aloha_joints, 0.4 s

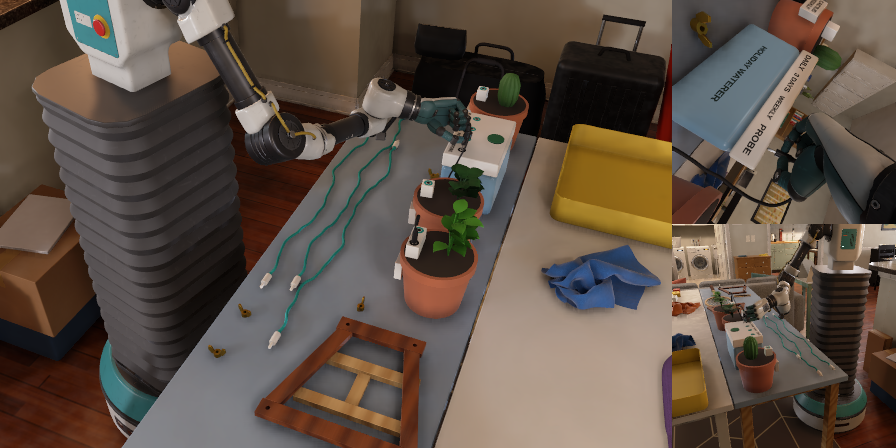R joints -2 32 81 -43 -53 4, 399 -589 977, -11 -96 -27, 99 -9 -10, 0, tips 18 35 106, 19 54 108, 7 46 62, -10 44 56, -23 43 50. Torso joints 451. Base. Camera -884 -1167 1844, 62 46 -63, 61 -79 2
[-0.041, 0.558, 1.421, -0.758, -0.919, 0.073, 0.00, 0.018, 0.035, 0.106, 0.019, 0.054, 0.108, 0.007, 0.046, 0.062, -0.010, 0.044, 0.056, -0.023, 0.043, 0.050, 0.451, 0.000, 0.000, 0.000]

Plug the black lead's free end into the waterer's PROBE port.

[-0.065, 0.558, 1.385, -0.859, -0.874, 0.239, 0.00, 0.018, 0.044, 0.101, 0.022, 0.040, 0.098, 0.007, 0.046, 0.062, -0.011, 0.044, 0.056, -0.022, 0.043, 0.051, 0.451, 0.000, 0.000, 0.000]
